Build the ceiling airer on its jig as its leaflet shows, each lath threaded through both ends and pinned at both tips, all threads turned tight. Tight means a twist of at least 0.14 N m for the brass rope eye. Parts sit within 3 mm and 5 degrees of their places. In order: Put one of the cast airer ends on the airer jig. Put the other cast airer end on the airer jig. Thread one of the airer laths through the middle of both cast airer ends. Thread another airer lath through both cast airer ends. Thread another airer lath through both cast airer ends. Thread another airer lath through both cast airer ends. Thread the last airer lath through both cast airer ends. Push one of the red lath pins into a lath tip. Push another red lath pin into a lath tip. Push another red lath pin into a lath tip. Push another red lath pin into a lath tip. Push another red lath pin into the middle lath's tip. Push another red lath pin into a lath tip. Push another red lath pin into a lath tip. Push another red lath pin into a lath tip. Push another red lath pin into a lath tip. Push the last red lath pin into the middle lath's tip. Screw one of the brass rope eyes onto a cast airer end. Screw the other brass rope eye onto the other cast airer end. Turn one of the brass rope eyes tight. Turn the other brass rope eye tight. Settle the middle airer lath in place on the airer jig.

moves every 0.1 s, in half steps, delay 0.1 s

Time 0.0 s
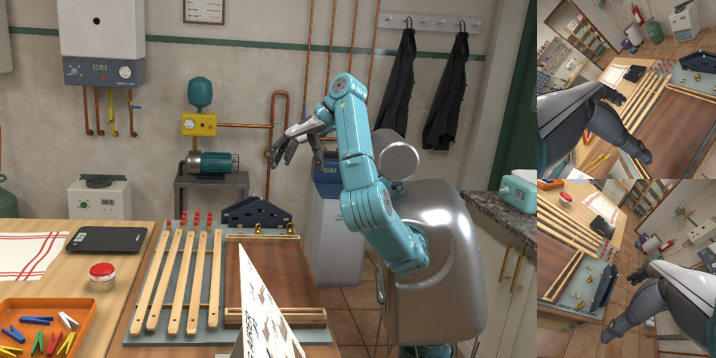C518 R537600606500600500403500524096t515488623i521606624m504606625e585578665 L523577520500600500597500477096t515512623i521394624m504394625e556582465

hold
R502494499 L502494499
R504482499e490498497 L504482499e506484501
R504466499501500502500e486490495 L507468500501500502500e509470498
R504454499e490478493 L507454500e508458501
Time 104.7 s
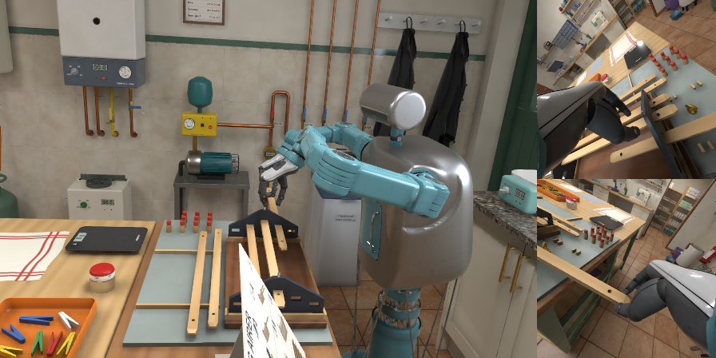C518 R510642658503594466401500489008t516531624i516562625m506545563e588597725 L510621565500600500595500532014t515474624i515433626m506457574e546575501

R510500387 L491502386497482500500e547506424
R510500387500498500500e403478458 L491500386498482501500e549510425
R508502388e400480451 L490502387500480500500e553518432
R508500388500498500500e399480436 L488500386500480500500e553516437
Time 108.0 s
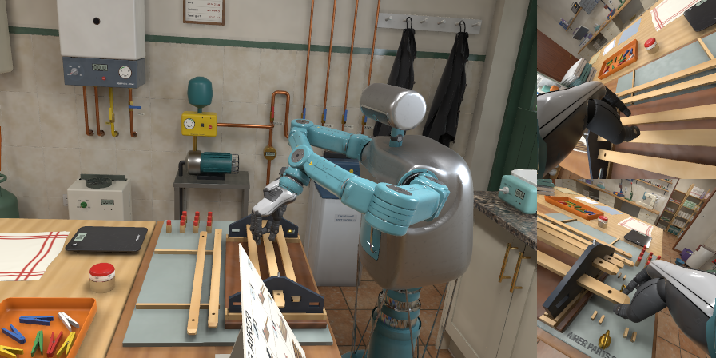C518 R515643598503591459400500492011t516529624i515564626m506545563e540592693 L505625513500600500581500559014t515474624i515433626m506457574e570583469

R500504487462500496500e525538533
R502504489460500498500i500498499e527536532
R502504489460500498500t500502499i500497499e527542529
R500504487460500498500t500503499
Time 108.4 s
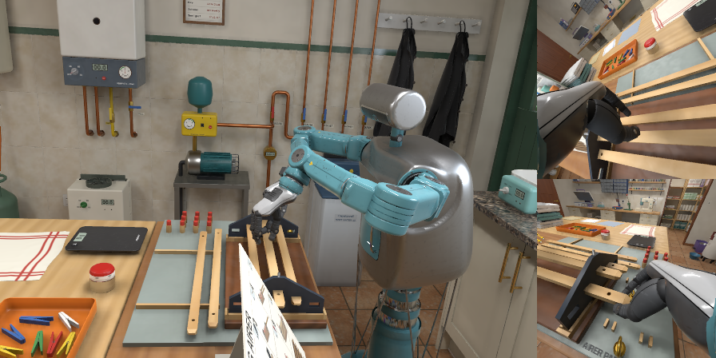C518 R515643594505577437400500492011t516529624i515564626m506545563e545600699 L505625513500600500581500559014t515474624i515433626m506457574e570583469

R500504487463500498500
R500506487463500498500t499501500m500498512
R499506486469500499500t499504500i501494499m500498510
R501504484476500498500t500508498i502490497m500500505
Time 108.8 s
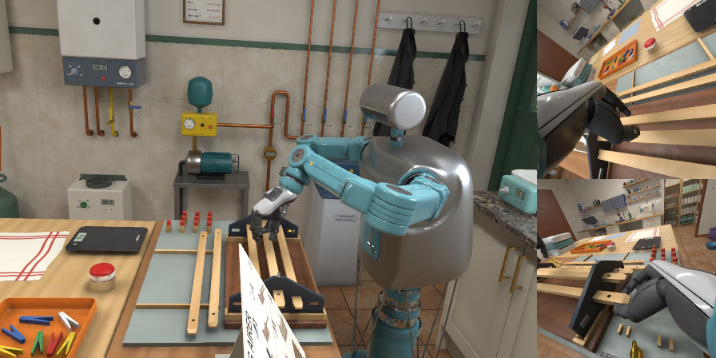C518 R515643591507557418400500492010t516529624i515564625m506544565e550611703 L505625513500600500581500559014t515474624i515433626m506457574e570583469

R503502480486500498500t501510498i502490497m500500497
R501500482494502499500t501507498i501493498m500500497
R502500489t500505499i500495499m500500497
R502500496t500504499i500496499m500500497
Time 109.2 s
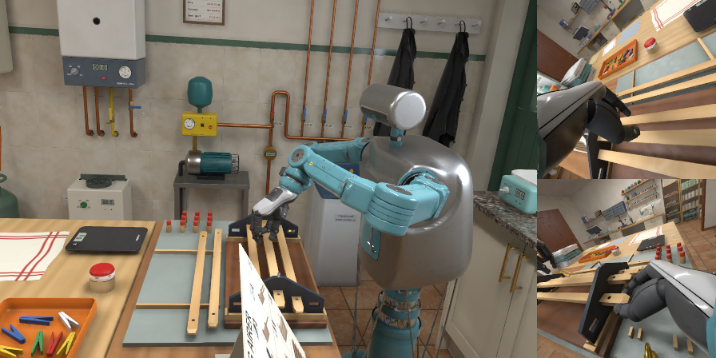C518 R515643587507547412400500492008t516530624i516562625m506543569e551617702 L505625513500600500581500559014t515474624i515433626m506457574e570583469

Rt500503499i500497499m500501498
Rt500502499i500498499
Rt500501500m500500501
Rt501503499m500500502
Rt501506499i501493499
Rt501510497i501490497m500500499
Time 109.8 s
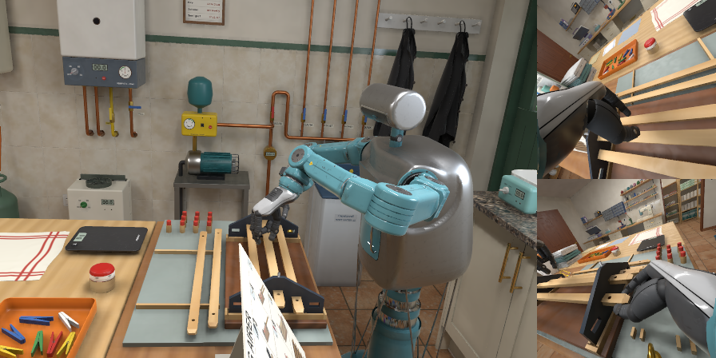C518 R515643586507547412400500492009t516530624i515563625m507544568e551618702 L505625513500600500581500559014t515474624i515433626m506457574e570583469

Rt501511498i502489497m500500497
Rt501505499i501495499m500500499
Rt500499500i500501500m500500501
Rt500498500i500502500m500500502
Rt500498500i500502500
Rt500498500i500502500
hold
Rt500499500i500502500m500500502
hold
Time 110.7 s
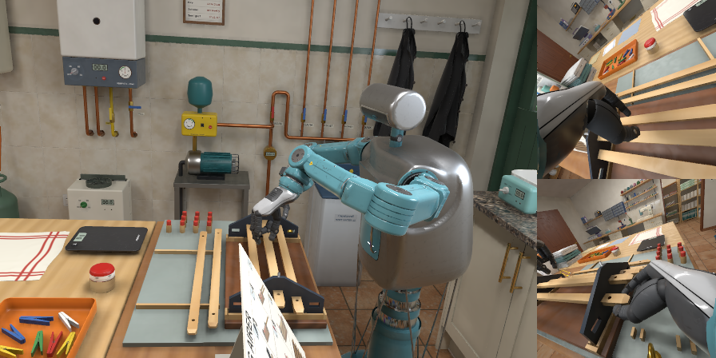C518 R515643586507547412400500492013t516527624i515566625m507544568e551618702 L505625513500600500581500559014t515474624i515433626m506457574e570583469

R499496508m500501503 L491506494500504500500
R498486524m500500502 L473514485500510500500
R496468528t499500500m499500502 L451526472500518500500
R497446520m499500502e505450519 L430538461500528500500
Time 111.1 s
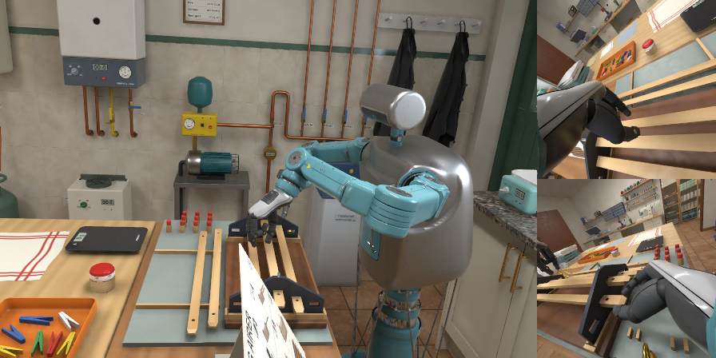C518 R515641590507547412400500493014t516527624i516567626m507544571e552616703 L502626511500600500583500555014t515474624i515433626m506457574e570584469

R486444505503498500500m500500502 L415546451500534500500
R466458495508500501500m500500502 L410548445500534503500
R442482489516500501500 L409550446500536503500e482522509
R417504483524500502500m500500501 L407550448500536503500e475520517
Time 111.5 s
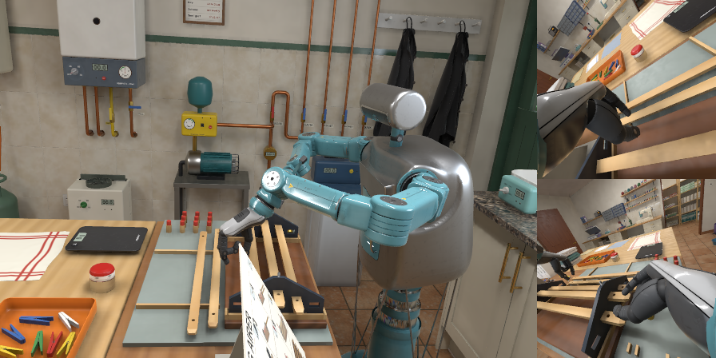C518 R510631590507551414400500492014t515527624i516567626m506544573e550606705 L484636500501600500594499534014t515474624i515433626m506457574e569590468

R399518479530500503500 L415544451500532503500e467524523
R395522477530500503500 L428536459500528503500e465522527
R393526478530500503500 L447528470500522503500e473518523
R390524478531500504500 L465516481500514503500e481510517
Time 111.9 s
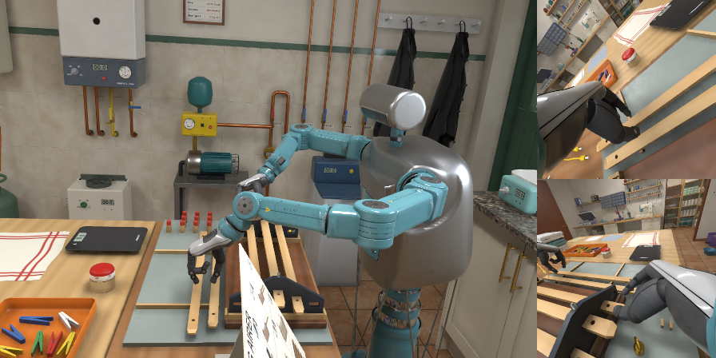C518 R489636586506567426400501492014t515527624i516567626m506544574e540596693 L468645491501600499599499513014t515474624i515433626m506457574e563594473

R392526477531500504500 L483510491501506502500
R392526477531500504500 L492504496501502502500
R401526480528502504500
R419524483522502503500
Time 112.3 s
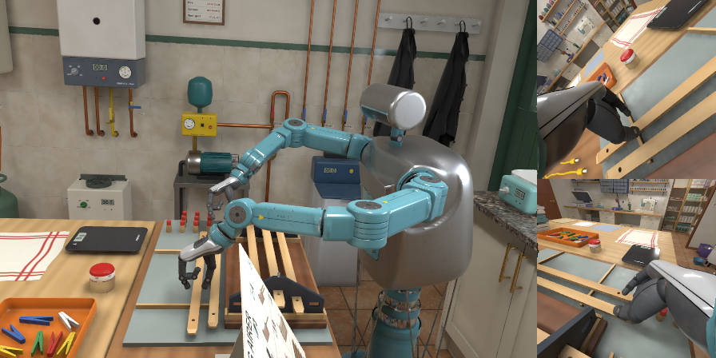C518 R467641582505581442400500491014t515527624i516567626m506544574e531589674 L464647489500600500600500508014t515474624i515433626m506457574e560595476

R446526488516500501500
R474524495508500501500
R492520499
hold
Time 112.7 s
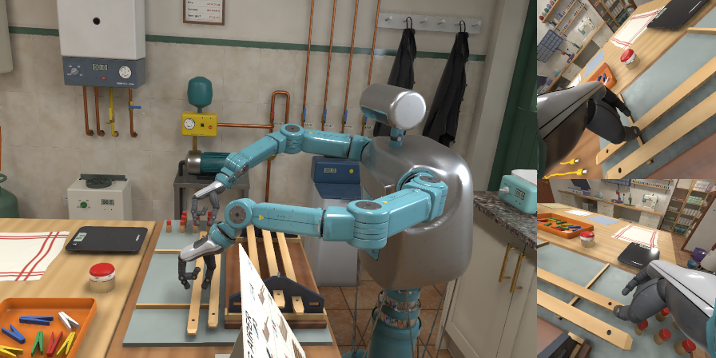C518 R457646580505586450400500491014t515527624i516567626m506544574e528592661 L464647489500600500600500508014t515474624i515433626m506457574e560596476

hold
hold
hold
hold
R498514504e500496497 L502514499
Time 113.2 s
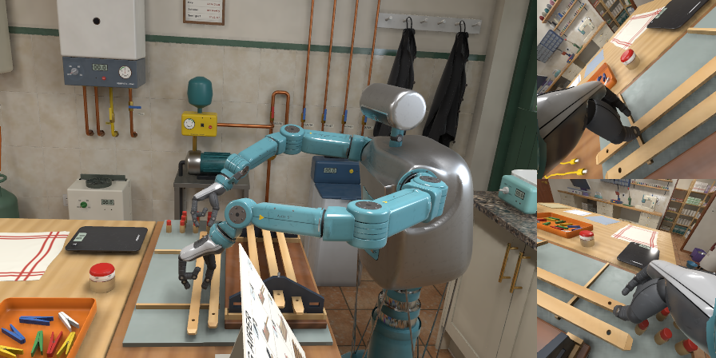C518 R457647580504586450400500491014t515527624i516567626m506544574e528592660 L464646489500600500600500508014t515474624i515433626m506457574e560596476

R498528507500502500500e498506497 L502528499
R498536504 L502536499
R500536503 L499532498
R501526502 L500524500
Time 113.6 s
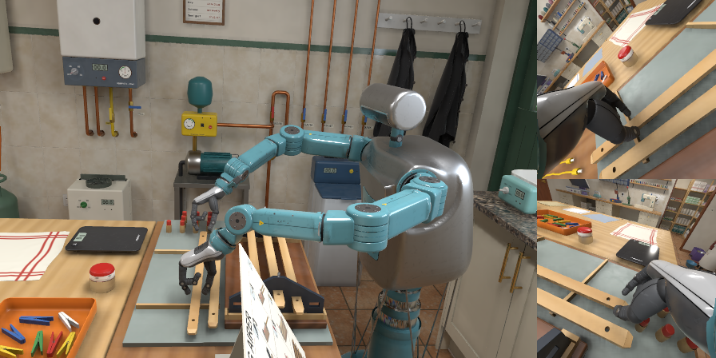C518 R457652581504586450400500492014t515527624i516567626m506544574e527594660 L465651489500600500600500508014t515474624i515433626m506457574e560598475

R500516500 L500516500
R500508500 L500508500
hold
R500500500
